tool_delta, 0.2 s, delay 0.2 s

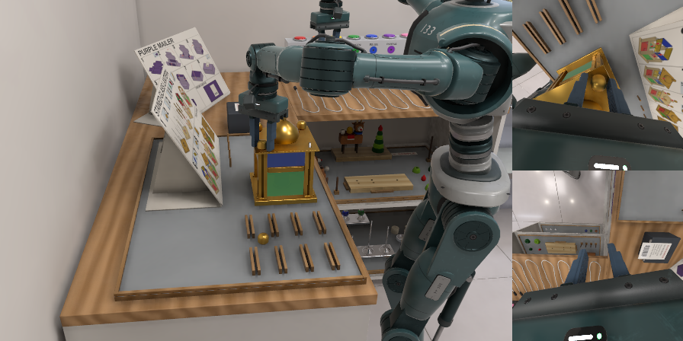R 223 380 1533, 0 100 0, -94 0 -34, 34. L 13 487 1077, -1 100 0, -82 0 57, 33. Base. Camera 665, 0 46 89, 100 1 0

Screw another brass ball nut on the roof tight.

R500500500 L500500500501500398500 B500500500
